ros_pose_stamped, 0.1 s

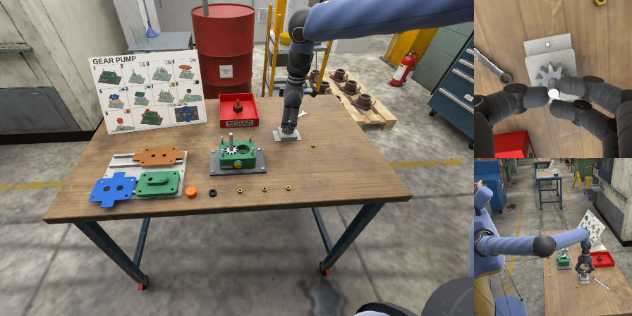R 799 -373 60, 0 0 -100, -93 38 0, 3, tips 0 -15 158, 15 14 160, -15 7 158. Base. Head -12 45. Camera 137 -24 587, 69 -15 -71, -21 -98 0
pose: {position: {x: 0.7985, y: -0.3727, z: 0.0604}, orientation: {x: -0.558, y: 0.830, z: 0.000, w: 0.001}}
gripper: {position: 0.0031}
thumb: {thumb_x: 0.0000, thumb_y: -0.0151, thumb_z: 0.1579}
index: {index_x: 0.0152, index_y: 0.0140, index_z: 0.1602}
middle: {middle_x: -0.0152, middle_y: 0.0071, middle_z: 0.1585}
base: {forward: 0.0000, left: 0.0000, turn_left: 0.000}
head: {pan: -0.213, tilt: 0.779}

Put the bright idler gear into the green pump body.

pose: {position: {x: 0.7986, y: -0.3727, z: 0.0606}, orientation: {x: -0.558, y: 0.830, z: 0.000, w: 0.001}}
gripper: {position: 0.0000}
thumb: {thumb_x: 0.0000, thumb_y: -0.0091, thumb_z: 0.1549}
index: {index_x: 0.0152, index_y: 0.0070, index_z: 0.1572}
middle: {middle_x: -0.0152, middle_y: 0.0061, middle_z: 0.1575}
